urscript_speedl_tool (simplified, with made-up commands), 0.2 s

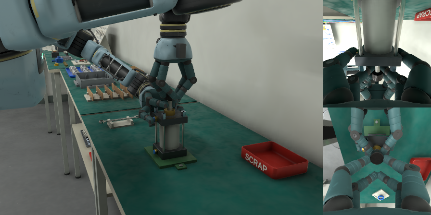R 26 189 725, 0 100 0, 93 0 36, 19, tips 19 -18 130, 19 17 130, -19 6 126, -19 -4 126. L 15 237 749, 36 7 -93, 93 0 36, 70, tips 18 40 131, 19 -46 131, -19 -9 131, -19 12 131. Base. Camera 359, 0 29 96, 100 1 0

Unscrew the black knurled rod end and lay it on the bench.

right: speedl(in_tool([0.010, 0.037, -0.001, -0.01, 0.00, -2.18]), a=5)
right: rq_move(245)
right: set_thumb([0.000, -0.005, 0.005])
right: set_index([0.000, 0.011, 0.008])
right: set_middle([0.000, 0.010, 0.006])
right: set_ring([0.000, -0.006, 0.006])
left: speedl(in_tool([0.000, 0.000, 0.000, 0.00, 0.00, 0.00]), a=5)
left: rq_move(129)
left: set_thumb([0.000, 0.000, 0.000])
left: set_index([0.000, 0.000, 0.000])
left: set_middle([0.000, 0.000, 0.000])
left: set_ring([0.000, 0.000, 0.000])
set_base([0.000, 0.000, 0.00])
